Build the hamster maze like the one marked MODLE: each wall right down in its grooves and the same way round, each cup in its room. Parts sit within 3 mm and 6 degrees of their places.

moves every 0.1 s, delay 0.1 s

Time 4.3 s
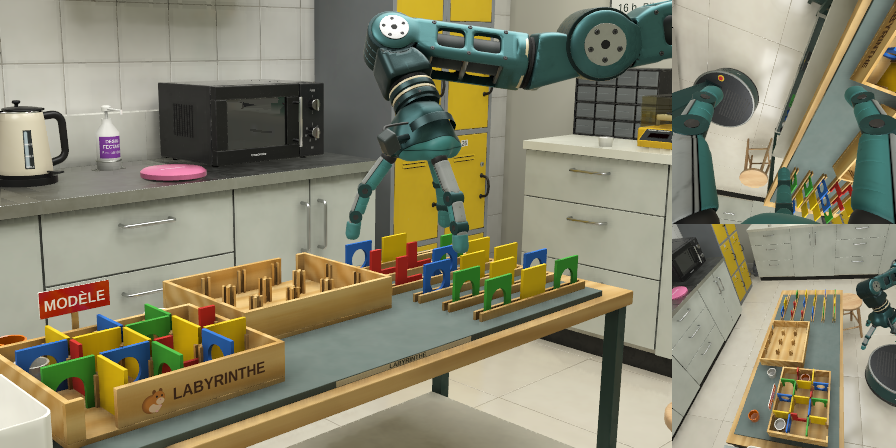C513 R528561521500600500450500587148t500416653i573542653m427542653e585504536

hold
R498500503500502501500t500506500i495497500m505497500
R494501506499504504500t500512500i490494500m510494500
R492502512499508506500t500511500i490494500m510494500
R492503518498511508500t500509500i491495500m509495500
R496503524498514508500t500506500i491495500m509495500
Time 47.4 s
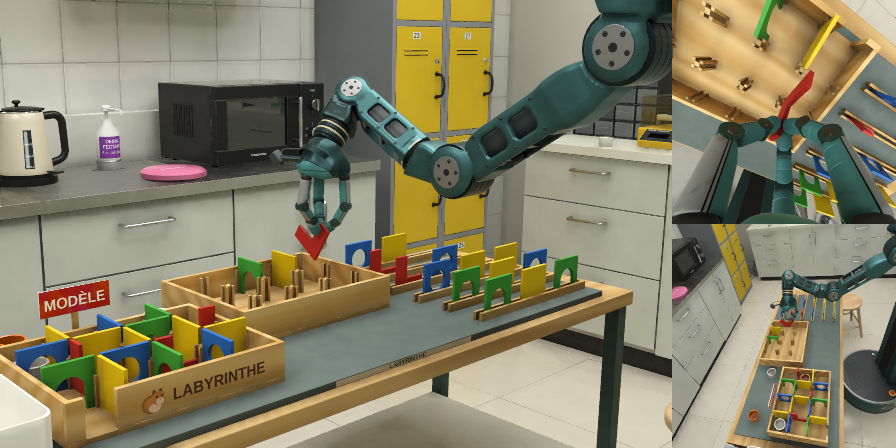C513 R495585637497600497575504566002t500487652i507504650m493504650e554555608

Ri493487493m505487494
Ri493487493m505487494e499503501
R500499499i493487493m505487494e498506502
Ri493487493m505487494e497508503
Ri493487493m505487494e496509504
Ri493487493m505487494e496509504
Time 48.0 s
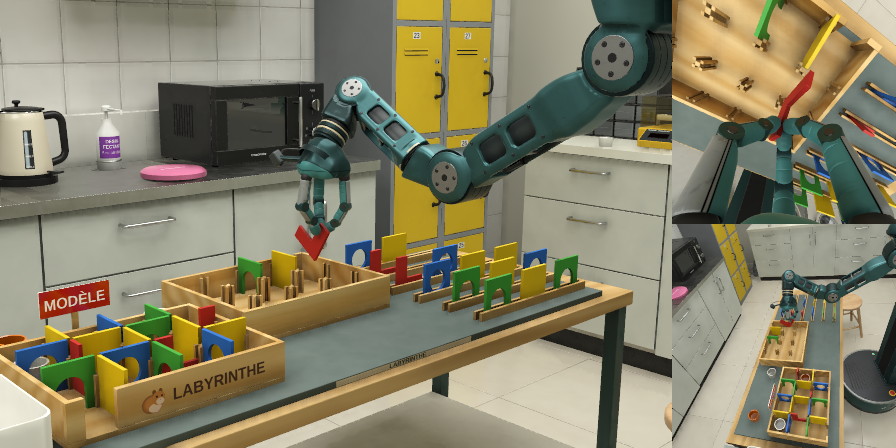C513 R495585636497600497575504566002t500487652i507504650m493504650e553557609

R500500500i493487493m505487494e496508504
Ri493487493m504487494e497507503
Ri493487493m504487494e498505503
R500500500i493487493m504487495
Ri493487493m505487495
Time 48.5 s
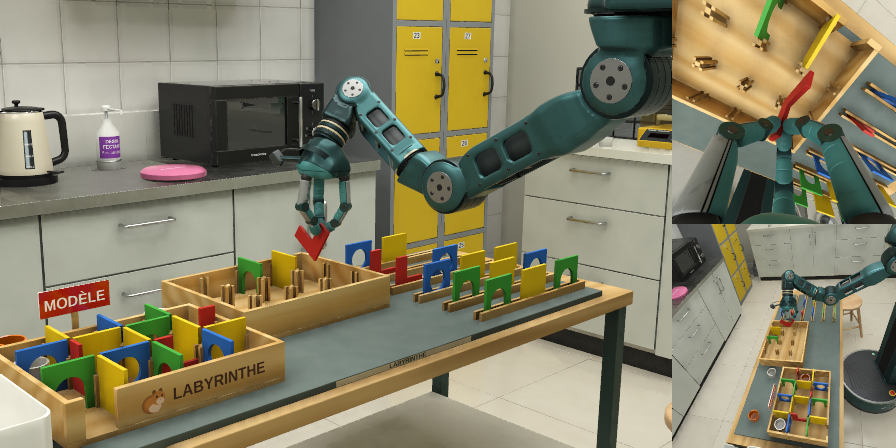C513 R495585636497600497575504566002t500487652i507504650m493504650e551561611

Ri493487493m505487495
Ri493487493m505487494
Ri493487493m505487494
R500500500i493487493m505487494
Ri493487493m504487494e499501501
Ri493487493m504487494e498503502
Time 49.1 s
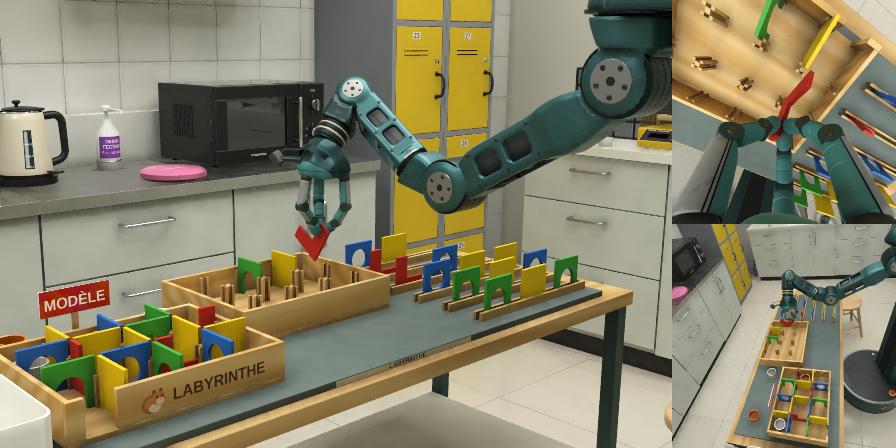C513 R495585636497600497575504566002t500487652i507504650m493504650e551562611

Ri493487493m504487494e498504503
Ri493487493m505487495e498504502
R499500501i493487493m505487495
Ri493487493m505487495
R500500500i493487493m505487494
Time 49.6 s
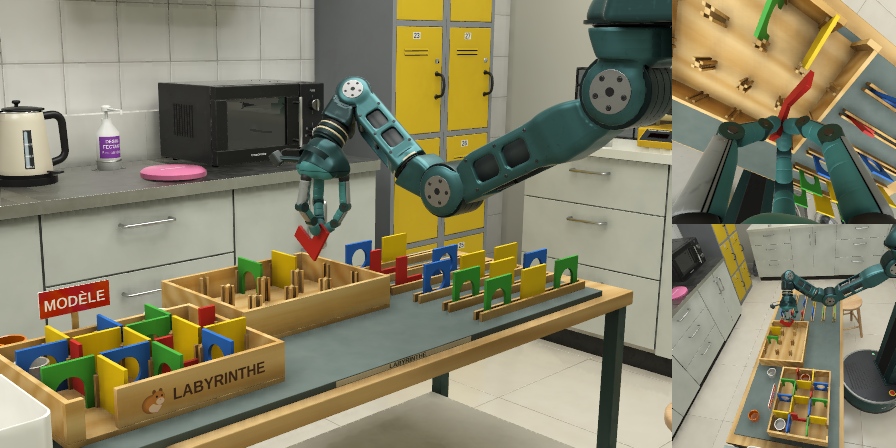C513 R495585637497600497575504566002t500487652i507504650m493504650e551563611

Ri493487493m505487494
Ri493487493m505487494
Ri493487493m504487494
R495500500501499502500i493487493m504487494
R488499500503498505500i493487493m504487494
R479499499506497507500i493487493m505487495
R473499499508496510500i493487493m505487495
